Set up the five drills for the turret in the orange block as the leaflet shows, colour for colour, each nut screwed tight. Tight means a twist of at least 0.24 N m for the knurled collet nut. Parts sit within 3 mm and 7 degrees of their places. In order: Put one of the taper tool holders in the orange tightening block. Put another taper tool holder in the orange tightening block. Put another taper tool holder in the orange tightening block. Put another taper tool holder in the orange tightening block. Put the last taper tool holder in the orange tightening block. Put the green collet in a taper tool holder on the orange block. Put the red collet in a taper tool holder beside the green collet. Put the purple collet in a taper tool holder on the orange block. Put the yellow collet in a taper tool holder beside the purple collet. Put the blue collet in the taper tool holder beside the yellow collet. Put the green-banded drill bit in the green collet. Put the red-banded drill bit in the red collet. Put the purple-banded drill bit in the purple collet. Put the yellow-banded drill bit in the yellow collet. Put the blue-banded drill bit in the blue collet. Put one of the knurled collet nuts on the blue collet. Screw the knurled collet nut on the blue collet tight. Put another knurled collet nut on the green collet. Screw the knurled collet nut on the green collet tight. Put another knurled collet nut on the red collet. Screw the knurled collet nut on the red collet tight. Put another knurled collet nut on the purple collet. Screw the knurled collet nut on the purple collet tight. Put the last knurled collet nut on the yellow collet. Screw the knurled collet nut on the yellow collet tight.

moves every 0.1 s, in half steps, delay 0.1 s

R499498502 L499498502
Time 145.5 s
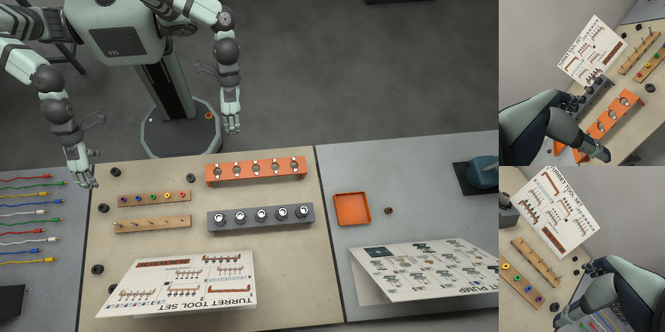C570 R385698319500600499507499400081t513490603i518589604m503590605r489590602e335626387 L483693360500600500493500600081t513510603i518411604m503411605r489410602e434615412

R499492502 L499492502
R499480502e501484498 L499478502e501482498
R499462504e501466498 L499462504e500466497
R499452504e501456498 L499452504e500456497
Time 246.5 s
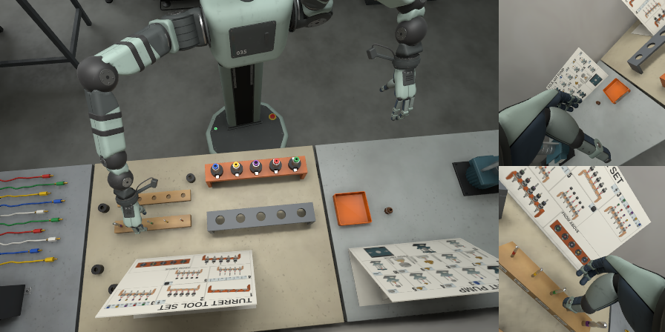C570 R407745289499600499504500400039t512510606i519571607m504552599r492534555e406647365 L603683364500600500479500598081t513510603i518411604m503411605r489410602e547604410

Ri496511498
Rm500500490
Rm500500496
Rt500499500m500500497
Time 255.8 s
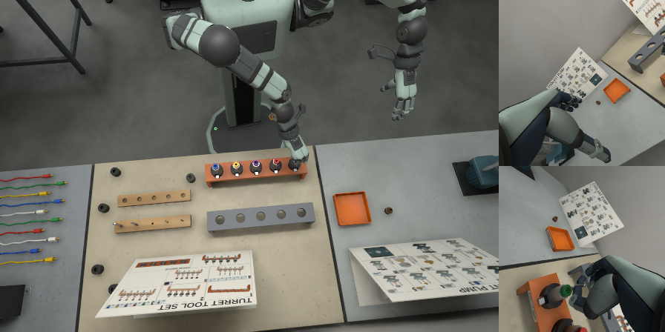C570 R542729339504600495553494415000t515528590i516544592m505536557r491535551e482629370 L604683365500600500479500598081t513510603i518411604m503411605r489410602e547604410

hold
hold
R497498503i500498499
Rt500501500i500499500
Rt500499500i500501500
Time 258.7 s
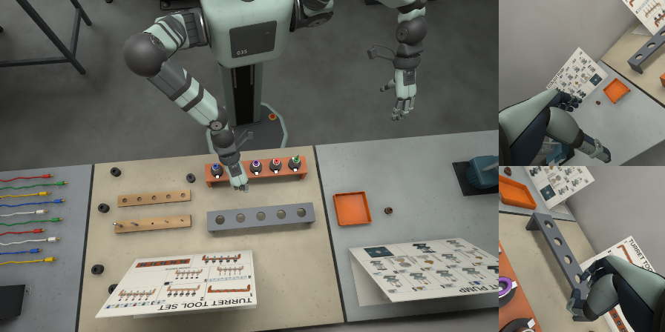C570 R489728315502600497534497406010t514523590i514556592m505536562r491534555e440627361 L603683365500600500479500598081t513510603i518411604m503411605r489410602e547604410

R380528445502516501500
R379528447502514501500
R380528448502514501500
R382532450502514501500
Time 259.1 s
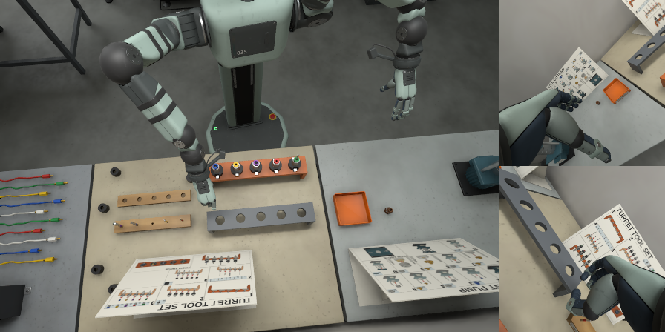C570 R464735303500600499523499403010t514523590i514556592m505536562r491534555e426632361 L603683365500600500479500598081t513510603i518411604m503411605r489410602e547604410

R392536453500512500500
R404540458500510500500
R431538469
R459534483e487540491
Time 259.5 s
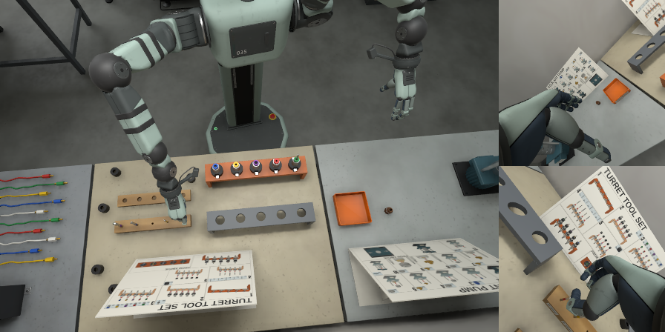C570 R441743293500600500514500401010t514523590i514556592m505536562r491534555e417641360 L603683365500600500479500598081t513510603i518411604m503411605r489410602e547604410

R484520494
hold
hold
hold
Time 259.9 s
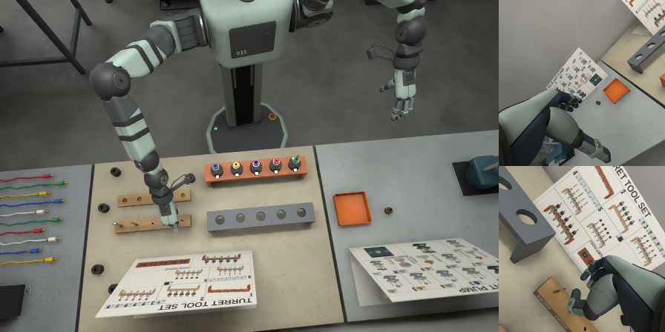C570 R435748291500600500514500401010t514523590i514556592m505536562r491534555e415646359 L603683364500600500479500598081t513510603i518411604m503411605r489410602e547604410

hold
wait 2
R503498503
hold
hold
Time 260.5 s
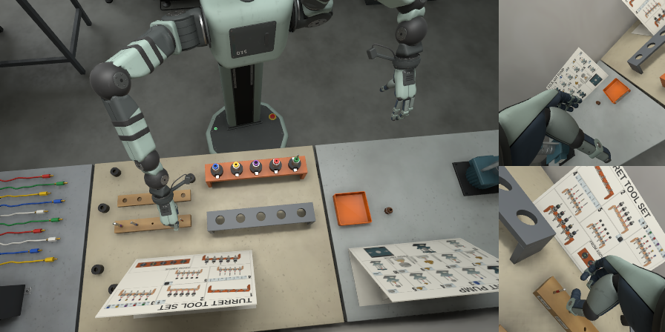C570 R435748291500600500514500401010t514523590i514556592m505536562r491534555e415646359 L603683364500600500479500598081t513510603i518411604m503411605r489410602e547604410

hold
R502518501t500501500i500498499
R500538503499502502500t500503499i500497498m500500498r500500499
R500550503t500501500i500499500m500501500r501500500
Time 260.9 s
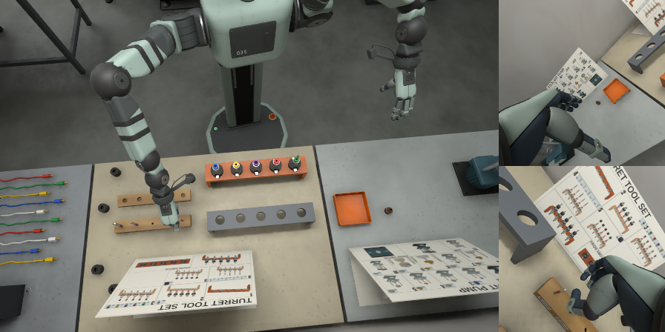C570 R436749291500600500514500401010t514523590i514556592m505536562r491534555e415647359 L603683365500600500479500598081t513510603i518411604m503411605r489410602e547604410

R500548503
R502534501r500500501
R500520503m500500501
R502508501
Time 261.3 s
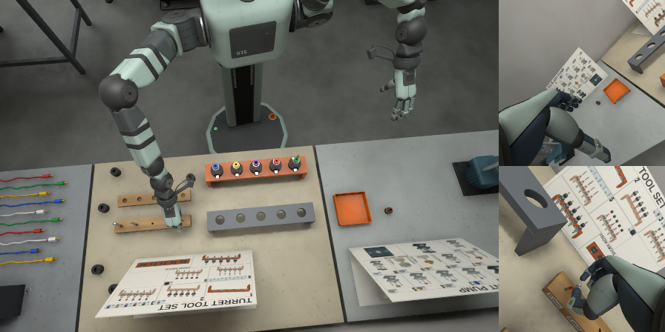C570 R435759291499600499513500401009t514524590i514555592m505537562r492534555e417654356 L603683364500600500479500598081t513510603i518411604m503411605r489410602e547604410

hold
hold
hold
R499498504t500503500i500496500
Rt500505500i501495500
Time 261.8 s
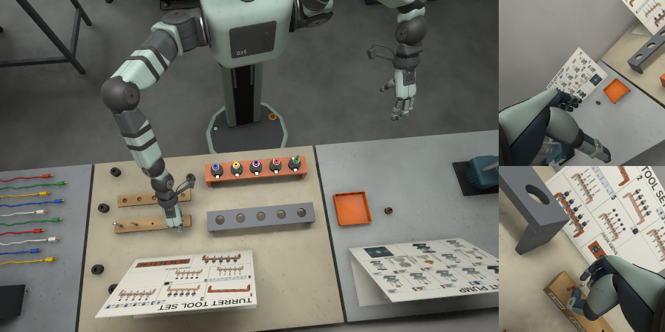C570 R436760291499600499513499401009t514524590i514555592m505537562r491534556e418655356 L603683365500600500479500598081t513510603i518411604m503411605r489410602e547604410

R500498503501500498500t500504500i501495500
Ri501495500
Rt500501500i500495500
R500498503t500501500i500495500
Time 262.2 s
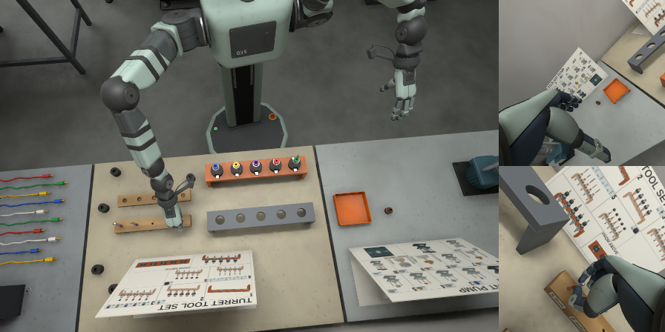C570 R436760291500600500513500401001t514529590i516548592m505537562r491534556e417655356 L603683365500600500479500598081t513510603i518411604m503411605r489410602e547604410

Rt500503500i500495499
Rt500504500
Rt500500499i500499499
Rt501502498i501497498m500500498r500500498
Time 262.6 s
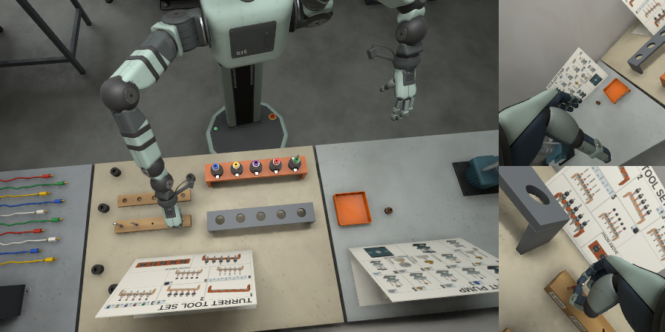C570 R435760291500600500513500401000t514530591i516545592m505537562r491534556e417655356 L603683365500600500479500598081t513510603i518411604m503411605r489410602e547604410

Rm500500497
Rr500500497
R500494503i500497499m500500497
R500474503r500500498
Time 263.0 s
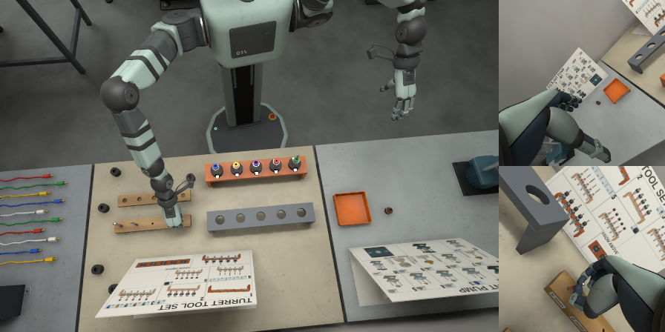C570 R435760291500600500513500401000t515530590i516544591m505537560r491534553e417655356 L603683364500600500479500598081t513510603i518411604m503411605r489410602e547604410

R505452504m500500498r500501498
R523438513500496500500
R546436527500494500500
R575436542500492500500
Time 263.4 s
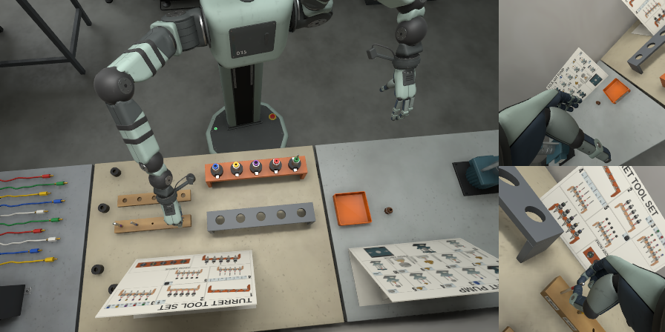C570 R438750292500600500514500401000t515530590i516544592m505537557r491535551e416648358 L603683365500600500479500598081t513510603i518411604m503411605r489410602e547604410

R597440553500488500500e526446510
R609446561500486500500e536450508
R613450562502484501500e547454504
R615452563502484501500
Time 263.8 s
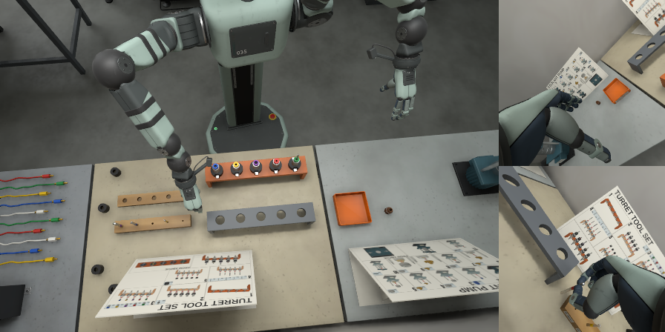C570 R459739303500600499523499403000t515530590i516544592m505537557r491535551e421637361 L603683365500600500479500598081t513510603i518411604m503411605r489410602e547604410

R613454565500484500500
R615456566500484500500
R613456562500484500500
R613456562500484500500
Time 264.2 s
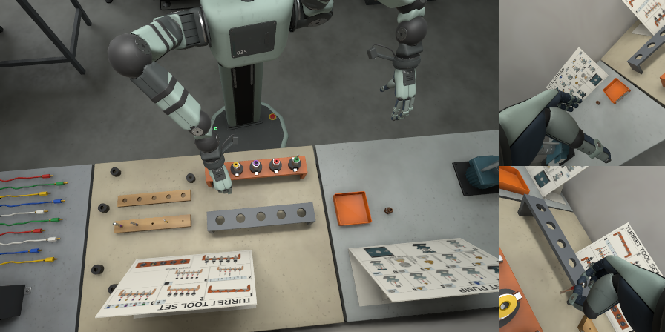C570 R483729316500600499534499406000t515530590i516544592m505537557r491535551e434627362 L603683365500600500479500598081t513510603i518411604m503411605r489410602e547604410

R613456565500484500500
R613458565500484500500e579474522
R610464562500486500500
R603474559501490498500
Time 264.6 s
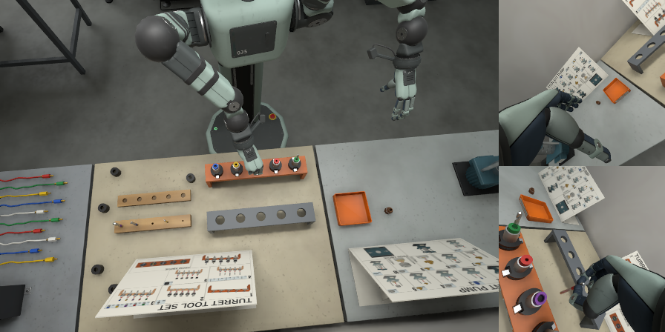C570 R507720329500600499545499410000t515530590i516544592m505537557r491535551e451620366 L603683365500600500479500598081t513510603i518411604m503411605r489410602e547604410

R587488550501492498500
R556508533
R528524517
R508522507
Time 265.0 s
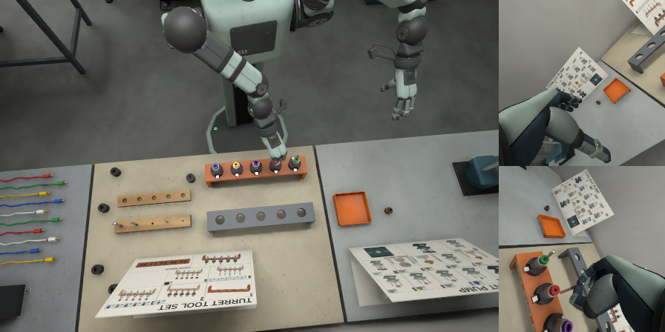C570 R523720338500600500549500413000t515530590i516544592m505537557r491535551e465618370 L604683365500600499479500598081t513510603i518411604m503411605r489410602e547604410

hold
hold
R497498503
hold
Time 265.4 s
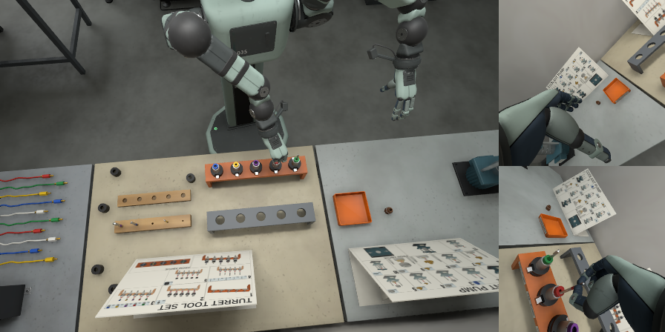C570 R523722338501600500549500413000t515530590i516544592m505537557r491535551e467620370 L603683365500600500479500598081t513510603i518411604m503411605r489410602e547604410

hold
hold
R496500502
R496500502
hold
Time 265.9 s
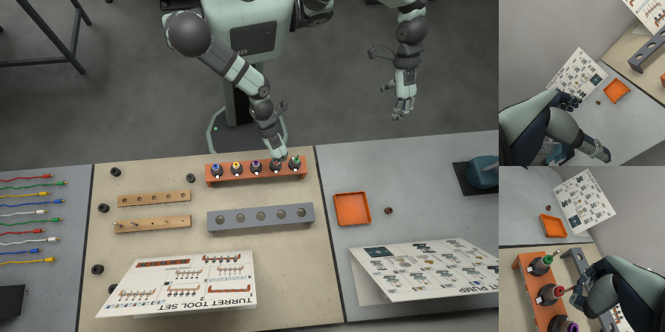C570 R523722338501600500549499413000t515530590i516544592m505537557r491535551e467620370 L604683365500600500479500598081t513510603i518411604m503411605r489410602e547604410

hold
R498500499491500495500
R498502496485500490500
R498502499488500492500
hold
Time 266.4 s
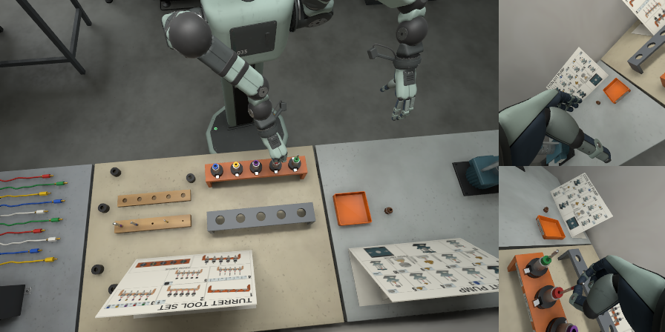C570 R523722337504600495549493413000t515530590i516544592m505537557r491535551e468620369 L604683365500600500479500598081t513510603i518411604m503411605r489410602e547604410

hold
hold
R497500503498500499500
R497502503
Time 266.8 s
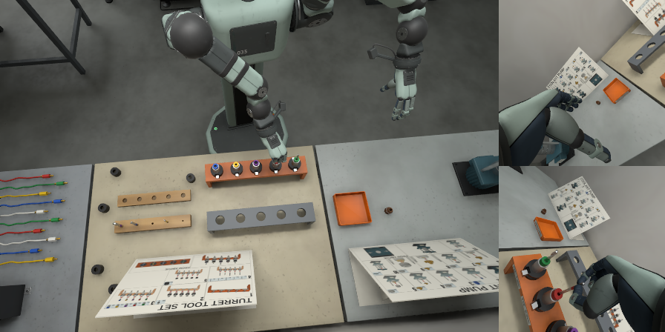C570 R523722337505600492549491413000t515530590i516544592m505537557r491535551e468621369 L604683365500600500479500598081t513510603i518411604m503411605r489410602e547604410

R497508503497500500500
R497510500
R497510500
R499512502
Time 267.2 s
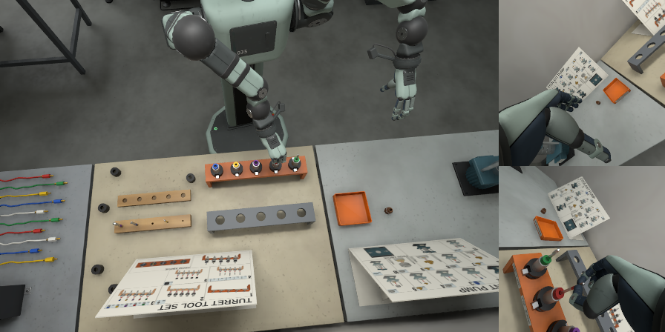C570 R523724337506599491549489413000t515530590i516544592m505537557r491535551e469622369 L604683365500600500479500598081t513510603i518411604m503411605r489410602e547604410

R499516502
R499518502
R499518502
R499520502
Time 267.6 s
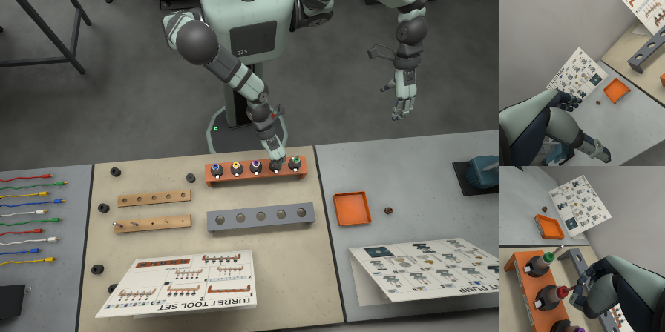C570 R523728337505599491549489413000t515530590i516544592m505537557r491535551e471624367 L604683365500600500479500598081t513510603i518411604m503411605r489410602e547604410

R497518503
R497512503
R497508503
R499504502
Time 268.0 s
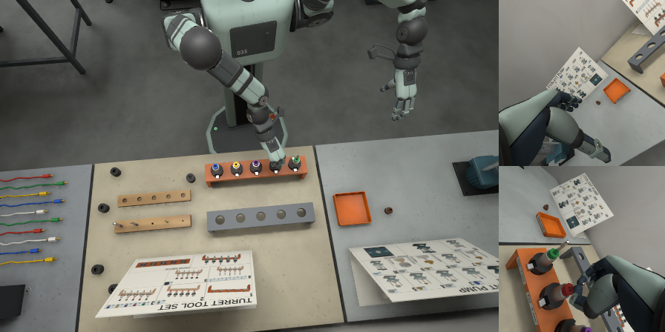C570 R523731337505599491549489413000t515530590i516544592m505537557r491535551e472626366 L604683365500600500479500598081t513510603i518411604m503411605r489410602e547604410

hold
hold
Rt499502500m500500499
Rt500501500i500499500m500500499
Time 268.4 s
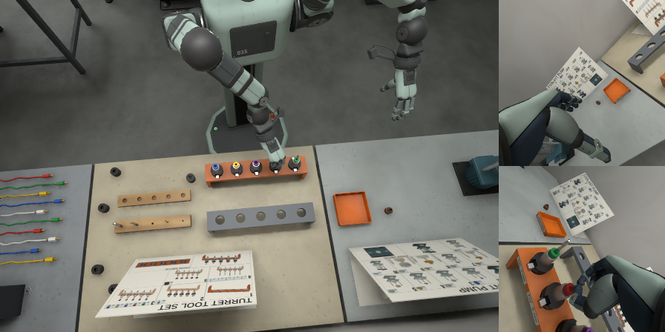C570 R523732337505599491549489413000t515530590i516544592m505537557r491535551e473627366 L604683365500600500479500598081t513510603i518411604m503411605r489410602e547604410

Rt500499500i500501500m500500501
Rm500500501
Rt500499500i500501500
Rt500499500i500501500
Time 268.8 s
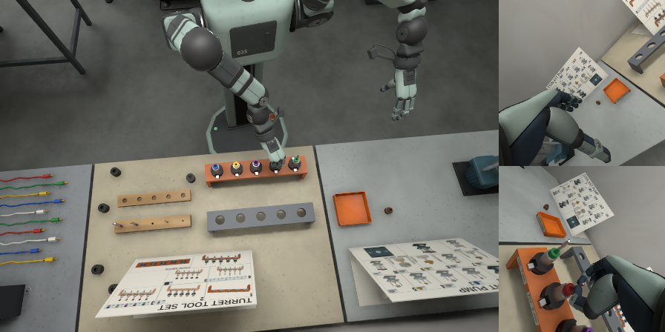C570 R523732337505599491549489413000t515529590i516545592m506537558r491535551e473627366 L604683365500600500479500598081t513510603i518411604m503411605r489410602e547604410

Rt500497500i499503500
Rt500493501i499508499m500500501r500500501
Rt500491500i499511499m500500502r500499503
Rt499494500i499509500r500499504
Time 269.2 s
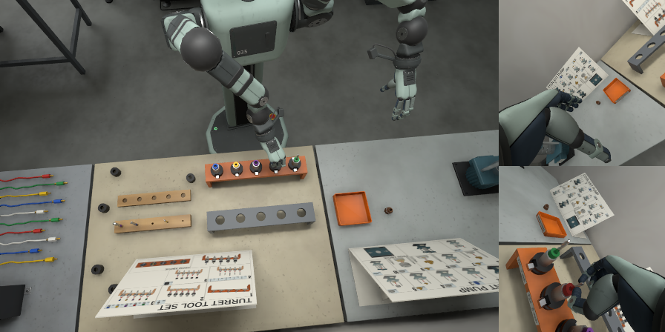C570 R523732337505599491549489413007t515524591i515550591m506537558r491535551e473627366 L604683365500600500479500598081t513510603i518411604m503411605r489410602e547604410

Rt499498500m500500503
Rt500501500m500500503
R499496502r500500501
R497476503
R493454502
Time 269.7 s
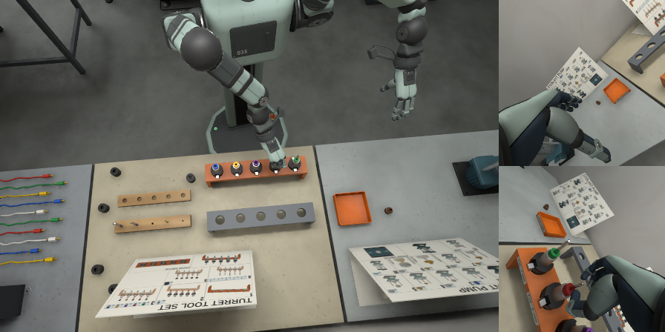C570 R523731337505599491549489413013t514521590i514557592m506537562r491534555e473627366 L604683365500600500479500598081t513510603i518411604m503411605r489410602e547604410

R470452492501502498500
R439462481501506498500
R407480469502508501500e411486489
R384492459502510501500
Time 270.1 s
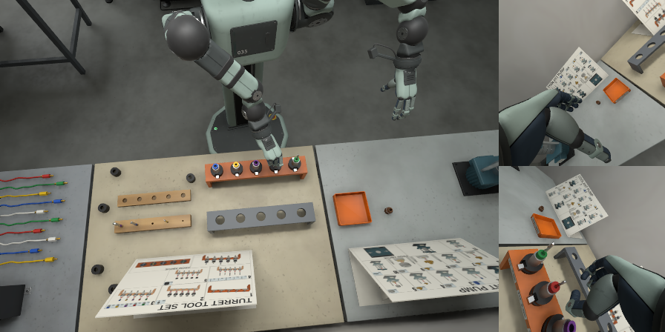C570 R518723335506599491547490412013t514521590i514557592m506537562r491534555e464620368 L604683365500600499479500598081t513510603i518411604m503411605r489410602e547604410

R374502456502512501500
R368506456502514501500
R368510456502514501500
R368512456502516501500
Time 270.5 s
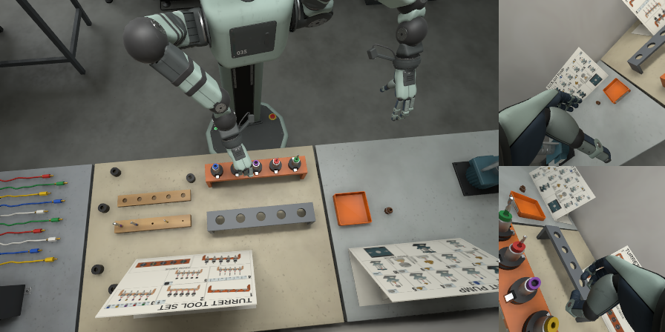C570 R492723326504600492539491409013t514521590i514557592m506537562r491534555e441620366 L603683364500600500479500598081t513510603i518411604m503411605r489410602e547604410

R371512456502516501500
R370512455504516501500
R371512456504516501500e411530526
R370512455502518501500e421532526
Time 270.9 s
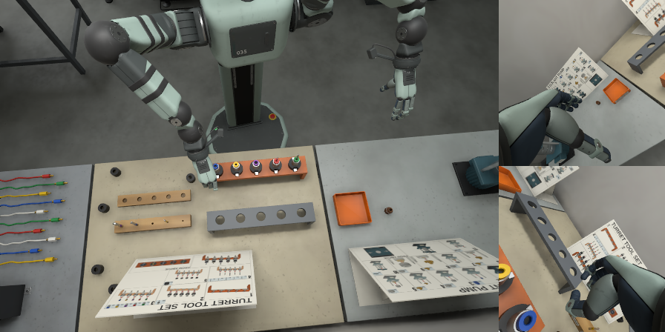C570 R465726316502600494529493405013t514521590i514557592m506537562r491534555e419625369 L603683365500600500479500598081t513510603i518411604m503411605r489410602e547604410

R371510456502518501500e436530524
R374510456502518501500e449528522
R373510457502516501500e457530516
R373512457502516501500e467530511
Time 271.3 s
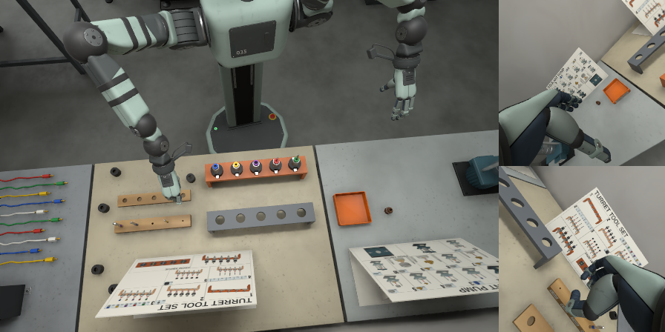C570 R437729307501600496517496401013t514521590i514557592m506537562r491534555e404631375 L603683365500600500479500598081t513510603i518411604m503411605r489410602e547604410

R371512456502516501500e473532503
R373514457504516501500e480536496
R374512456503514500500
R374516456502512501500
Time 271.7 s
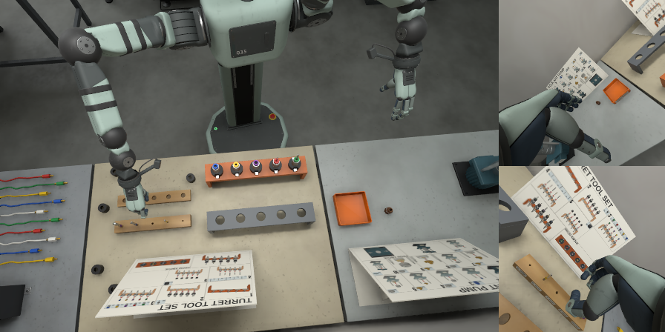C570 R410732297500600498505498400013t514521590i514557592m506537562r491534555e398638376 L603682365500600499479500598081t513510603i518411604m503411605r489410602e547604410

R383522461502512501500
R397526466500510503500
R426528475499506502500
R454528486
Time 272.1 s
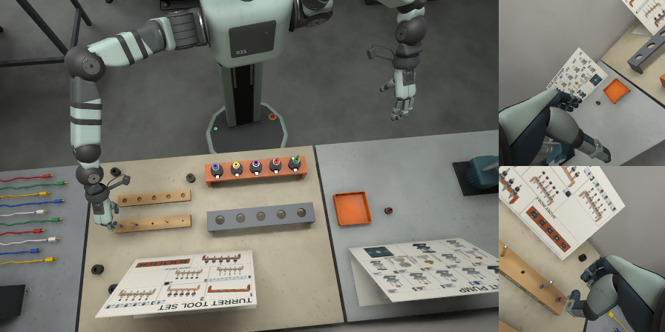C570 R385737289500600500497500400013t514521590i514557592m506537562r491534555e397648372 L603683364500600500479500598081t513510603i518411604m503411605r489410602e547604410

R480518496
hold
hold
hold
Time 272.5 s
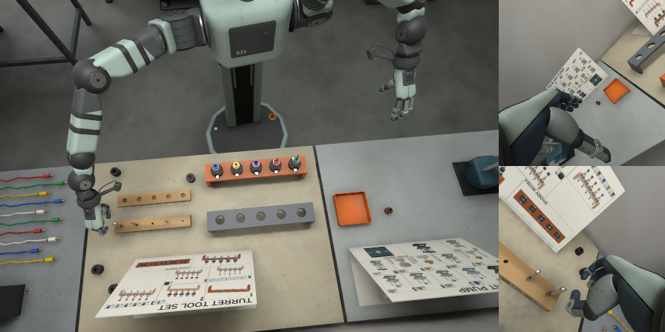C570 R379741287499600499497499400013t514521590i514557592m506537562r491534555e397655369 L603683364500600500479500598081t513510603i518411604m503411605r489410602e547604410

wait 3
R503496503
hold
hold
R503498503
hold
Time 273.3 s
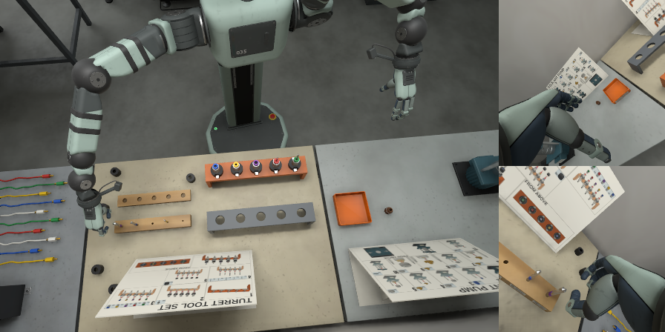C570 R379741287499600499496499400013t514521590i514557592m506537562r491534555e397654369 L603683365500600500479500598081t513510603i518411604m503411605r489410602e547604410

R503508503
R505528504
R505546504
R503550503500500500500
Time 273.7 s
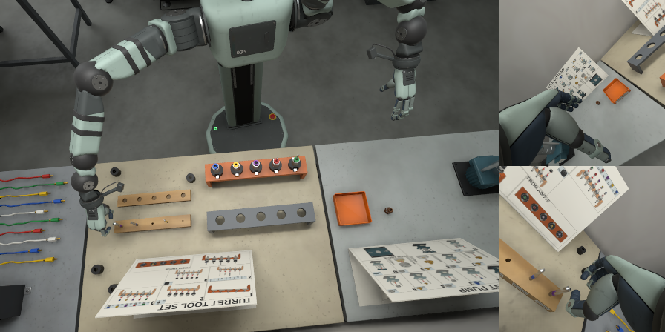C570 R380745287499600499496499400013t514521590i514557592m506537562r491534555e397656369 L603683365500600500479500598081t513510603i518411604m503411605r489410602e547604410

R500544503
R502530501
R503514503
hold
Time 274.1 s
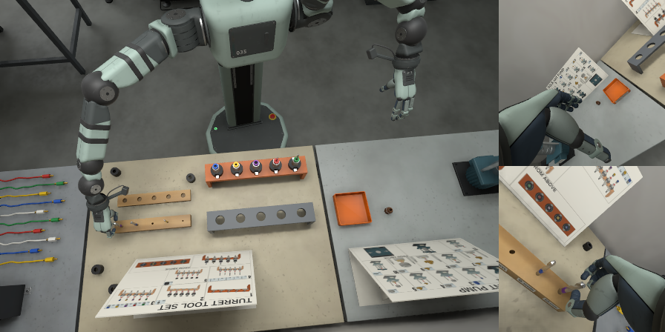C570 R380753286499600500497499400013t514521590i514557592m506537562r491534555e399663366 L603683364500600500479500598081t513510603i518411604m503411605r489410602e547604410

hold
hold
hold
R499498502t500503500i500496500
R497498503t500505500i500495500
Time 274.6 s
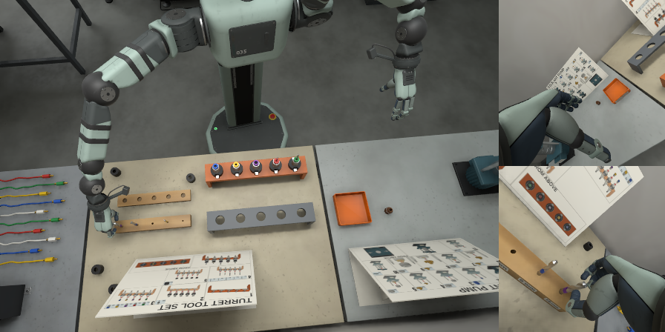C570 R380754287499600499497499400013t514521590i514557592m506537562r491534555e399664366 L603683365500600500479500598081t513510603i518411604m503411605r489410602e547604410

Ri501495500
Ri501495500
Rt500502500i501495500
Ri500495500
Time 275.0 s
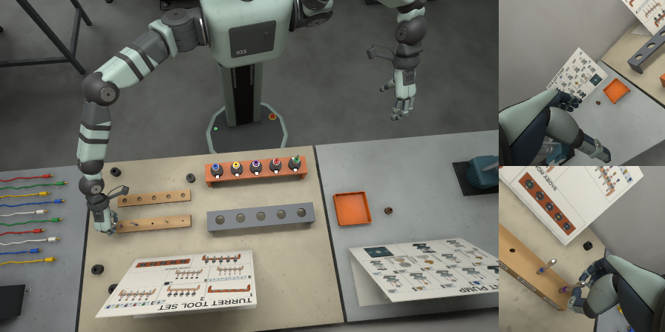C570 R379754287499600499497499400005t514526590i515551592m506537562r491534555e399664366 L603683365500600500479500598081t513510603i518411604m503411605r489410602e547604410

Rt500502500i500495500
Rt500503500i500495500
Rt500500499i500498499
Rt500501499i500498498m500500498r500500498
